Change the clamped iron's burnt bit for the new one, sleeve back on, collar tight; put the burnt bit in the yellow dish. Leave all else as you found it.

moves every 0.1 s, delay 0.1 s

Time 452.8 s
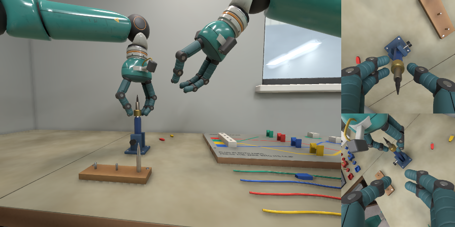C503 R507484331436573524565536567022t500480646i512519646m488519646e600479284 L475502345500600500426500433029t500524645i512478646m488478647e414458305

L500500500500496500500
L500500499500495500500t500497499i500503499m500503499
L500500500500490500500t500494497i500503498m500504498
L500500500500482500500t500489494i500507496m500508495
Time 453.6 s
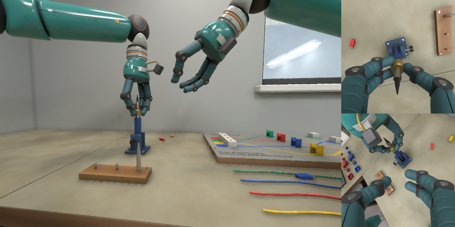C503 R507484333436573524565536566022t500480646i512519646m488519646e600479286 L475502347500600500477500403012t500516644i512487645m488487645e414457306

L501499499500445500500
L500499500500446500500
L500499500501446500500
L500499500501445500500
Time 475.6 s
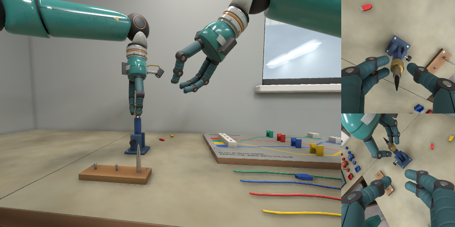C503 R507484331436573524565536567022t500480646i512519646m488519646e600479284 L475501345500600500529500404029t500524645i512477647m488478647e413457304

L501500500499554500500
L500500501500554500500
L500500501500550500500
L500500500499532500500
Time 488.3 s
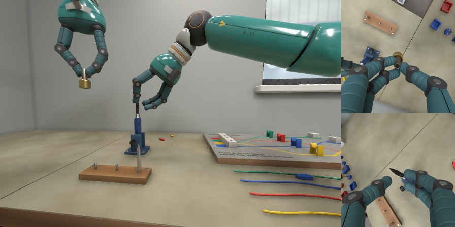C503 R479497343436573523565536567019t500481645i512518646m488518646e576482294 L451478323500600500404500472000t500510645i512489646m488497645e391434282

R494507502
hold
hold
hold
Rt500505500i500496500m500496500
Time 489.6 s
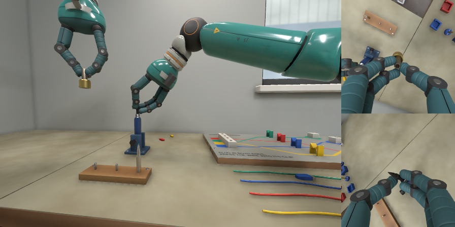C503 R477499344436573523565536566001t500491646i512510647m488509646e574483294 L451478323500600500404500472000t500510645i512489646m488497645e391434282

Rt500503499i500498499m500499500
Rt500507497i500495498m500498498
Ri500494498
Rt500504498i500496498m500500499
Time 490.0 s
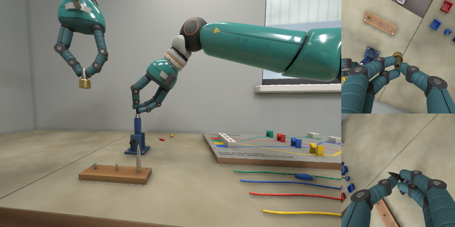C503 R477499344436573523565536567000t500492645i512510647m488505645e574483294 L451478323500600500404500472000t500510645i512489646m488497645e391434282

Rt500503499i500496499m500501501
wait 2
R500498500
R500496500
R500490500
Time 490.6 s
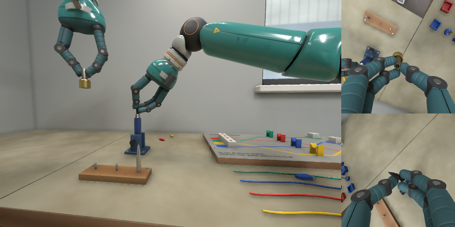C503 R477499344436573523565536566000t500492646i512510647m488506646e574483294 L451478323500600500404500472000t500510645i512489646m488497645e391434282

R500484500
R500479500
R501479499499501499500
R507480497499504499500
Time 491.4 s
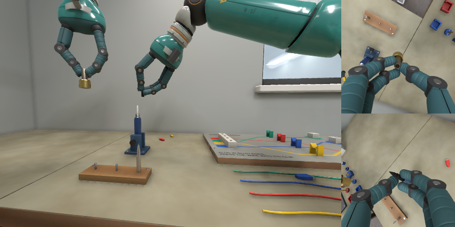C503 R482486342441576528574536557000t500492645i512511647m488506646e577474294 L451478323500600500404500472000t500510645i512489646m488497645e391434282

R540504485495516497500
R544506483496514497500
R547508482496511497500i500495498
R549509482496510498500i500494498
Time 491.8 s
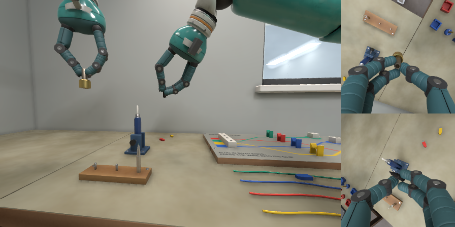C503 R499487336452580536586536536000t500492645i512511647m488506646e590473290 L451478323500600500404500472000t500510645i512489646m488497645e391434282

R548510482496509498500t500504498m500499499
R548510482497509498500t500505498i500493497m500498499
R548510482497509497500
R548509482497509498500
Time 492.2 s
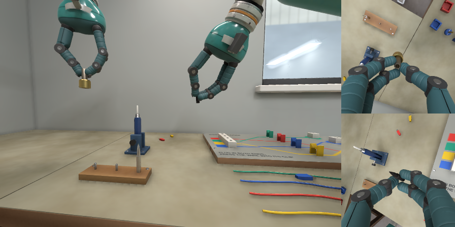C503 R520491328459583539591535521000t500492645i512510647m488505645e607474280 L451478323500600500404500472000t500510645i512489646m488497645e391434282

R548509482497509498500
R548510482497509498500
R548510482497509498500
R548509483497509498500
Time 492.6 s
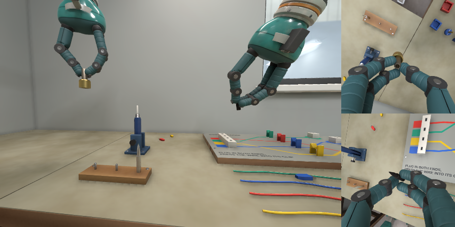C503 R541496320467585541594533507000t500493645i512510647m488505645e622473264 L451478323500600500404500472000t500510645i512489646m488497645e391434282

R549509482496510498500
R548509482497509498500
R547510483497509498500
R548510483497509497500
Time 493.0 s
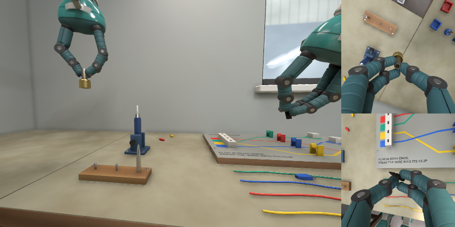C503 R562500312475588541595530493000t500493645i512510647m488505645e633468244 L451478323500600500404500472000t500510645i512489646m488497645e391434282

R548509482497510497500
R548509482497510498500
R548509482497509498500e484444451
R549509482497509498500e480451459 L500500500
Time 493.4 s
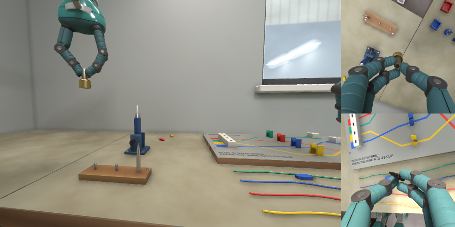C503 R583504305484590540594527478000t500493645i512510647m488505645e635450220 L451478323500600500404500472000t500510645i512489646m488497645e391434282

R548509483497510498500e481464468
R549509483497510498500e483475475
R548510482497509498500e487483480
R546508483498509498500
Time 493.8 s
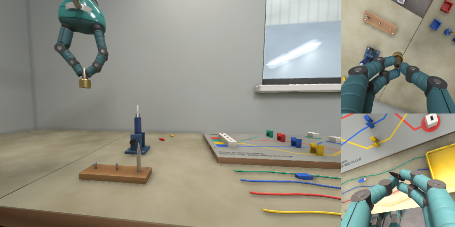C503 R604508298492592538590523464000t500493645i512510647m488505645e627433207 L451478325500600500404500472000t500510645i512489646m488497645e391434284

R543508484498508498500
R539508486497508498500
R533507488498507498500
R520505492
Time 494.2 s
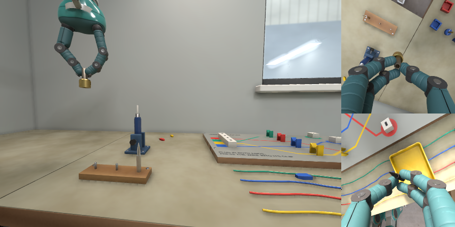C503 R623512290498594535586519452000t500493645i512510647m488505645e623429200 L451478323500600500404500472000t500510645i512489646m488497645e391434282

hold
hold
hold
hold
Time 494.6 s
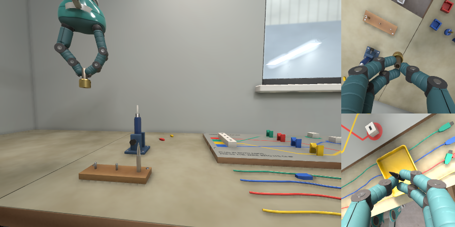C503 R628513288500594535584518449000t500493645i512510647m488505645e623429199 L451478323500600500404500472000t500510645i512489646m488497645e391434282

R498509502
R496519504
R495524505
R496522505
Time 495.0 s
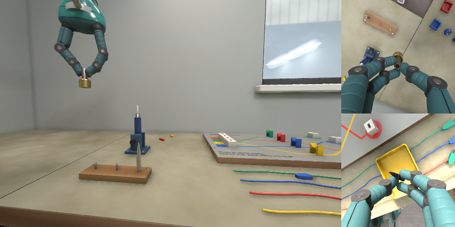C503 R627517290501594534584518449000t500493645i512510647m488505645e624430203 L451478325500600500404500472000t500510645i512489646m488497645e391434284

R498519503
R499514500
R500507500
R500503500
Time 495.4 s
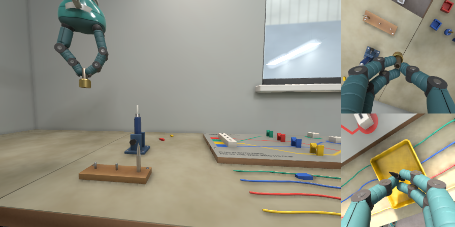C503 R626525290500594534584518449000t500493645i512510647m488505645e626433205 L451478323500600500404500472000t500510645i512489646m488497645e391434282

hold
hold
Rt500503499i500494498
Rt500501500i500498499
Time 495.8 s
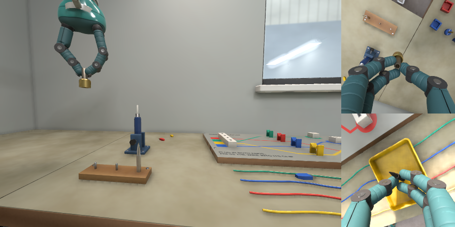C503 R626526290500594535584518449000t500493645i512510647m488505645e627433206 L451478323500600500404500472000t500510645i512489646m488497645e391434282

Rt500499500i500501500m500501500
Rt500498500i500502500m500503500
Rt500497499i500503499m500504500
Rt500496499i500504499m500505500
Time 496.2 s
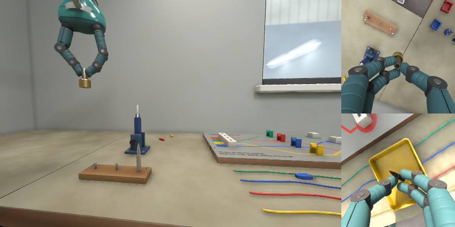C503 R626526290500594534584518449001t500491646i512512647m488505645e627433206 L451478323500600500404500472000t500510645i512489646m488497645e391434282

Rt500491500i500508500m500509501
Ri500505500m500509501
Rm500507501
hold
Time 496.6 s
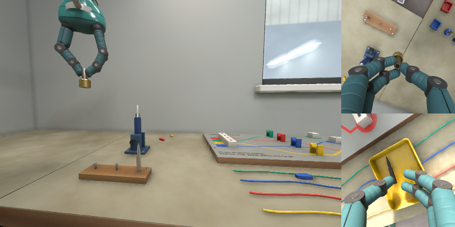C503 R626526290500594535584518449016t500483645i512518647m488514646e627433206 L451478323500600500404500472000t500510645i512489646m488497645e391434282

hold
R500499500
R500498500
R500491499
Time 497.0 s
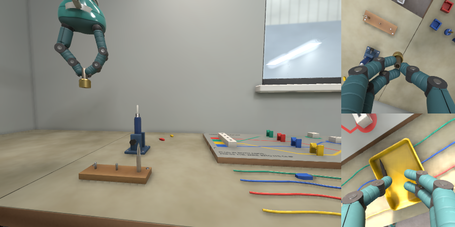C503 R626526290500594534584518449019t500481646i512518646m488517646e627433205 L451478323500600500404500472000t500510645i512489646m488497645e391434282

R500484499
R500477499
R500474499
R500475499
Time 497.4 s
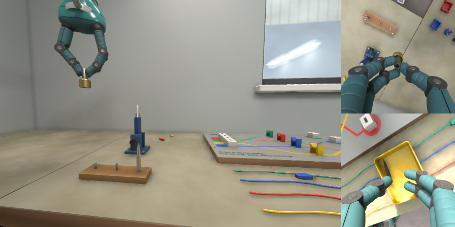C503 R626519290501594535584518449019t500481646i512518646m488517646e625430203 L451478323500600500404500472000t500510645i512489646m488497645e391434282

R500479499
R500488499
hold
hold
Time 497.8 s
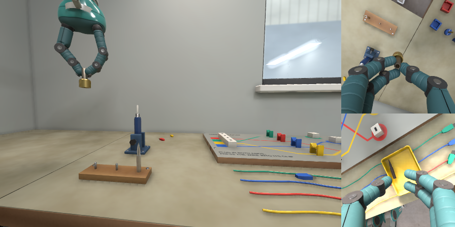C503 R626511289501594535584518449019t500481646i512518646m488517646e622428200 L451478323500600500404500472000t500510645i512489646m488497645e391434282

hold
hold
R488498501501496501500
R475496503502492502500
R463494505503489502500
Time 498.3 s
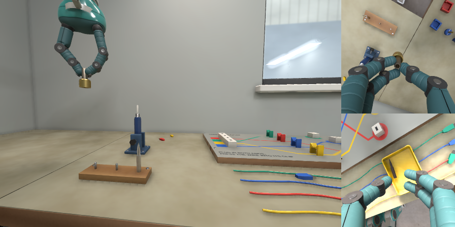C503 R624510289499594535585519451019t500481646i512518646m488517646e622428199 L451478323500600500404500472000t500510645i512489646m488497645e391434282

R455493505503486503500
R452492505504484503500e506509501
R450492506504484504500
R450492506504484504500
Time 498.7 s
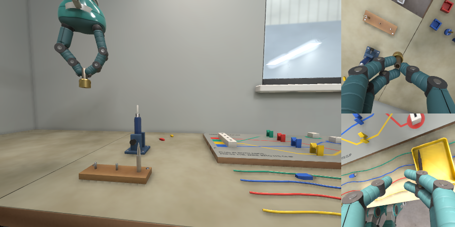C503 R606507293489592538592524470019t500481646i512518646m488517646e623430201 L451478325500600500404500472000t500510645i512489646m488497645e391434284

R451492506504484504500
R451493506504484504500
R450495506504484504500
R450497506504485503500
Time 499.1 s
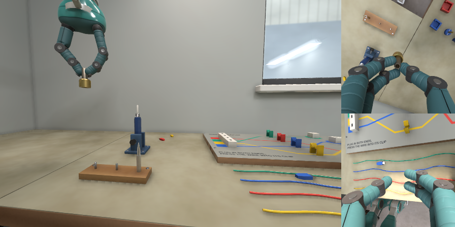C503 R584504294475588539595530494019t500481646i512518646m488517646e628435204 L451478323500600500404500472000t500510645i512489646m488497645e391434282

R450498506504485503500
R450500506504485504500
R450502506504485504500
R450503507504486503500e504548555
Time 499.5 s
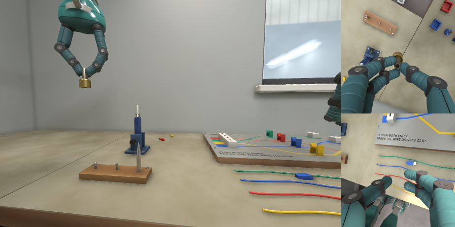C503 R562503297462585537593534517019t500481646i512518646m488517646e635450220 L451478323500600500404500472000t500510645i512489646m488497645e391434282

R450505507504486503500
R449507506504486503500
R450510505504487503500
R450511505504487503500
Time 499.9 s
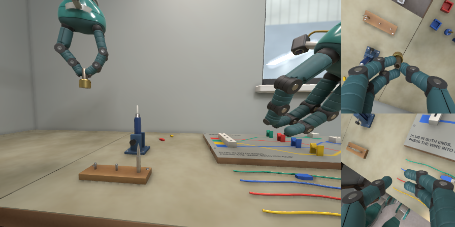C503 R538506300450580532584536540019t500481646i512518646m488517646e631473250 L451478323500600500404500472000t500510645i512489646m488497645e391434282

R451511505503487503500
R451511506503487503500
R451512506504487503500
R452512506504487503500e466519534
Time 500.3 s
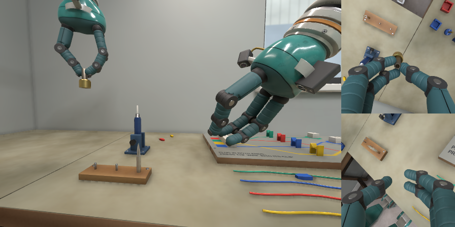C503 R519510302442577526575537555019t500481646i512518646m488517646e622483264 L451478323500600500404500472000t500510645i512489646m488497645e391434282

R453511505503488503500
R460509504503490502500
R469507503503492502500
R484504502
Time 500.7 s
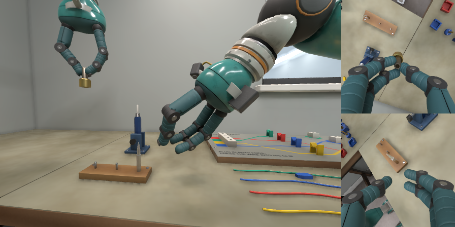C503 R499514304435574519562536569019t500481646i512518646m488517646e607490277 L451477323500600500404500472000t500510645i512489646m488497645e391434282

R495501501
hold
hold
R494506503
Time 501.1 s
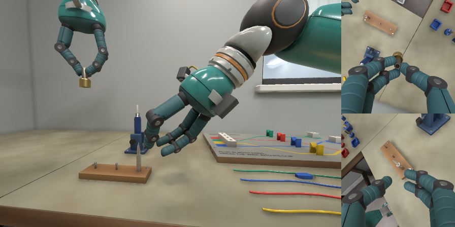C503 R494515304434573518559536572019t500481646i512518646m488517646e604492280 L451478323500600500404500472000t500510645i512489646m488497645e391434282

R487513506
R485515507
R486514506
R488512504
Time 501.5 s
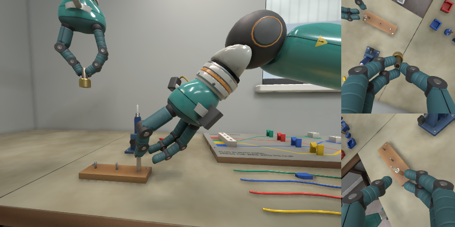C503 R489520308434573518559536572019t500481646i512518646m488517646e600495283 L451478325500600500404500472000t500510645i512489646m488497645e391434284

R490510503
R495506502
hold
hold
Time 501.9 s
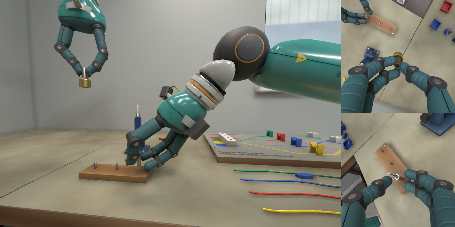C503 R486524308434573517559536572019t500481646i512518646m488517646e596498283 L451478323500600500404500472000t500510645i512489646m488497645e391434282

hold
Rt500505500i500496500m500496500
hold
Rt500505500i500495500
Rt500505500i500495500m500496500
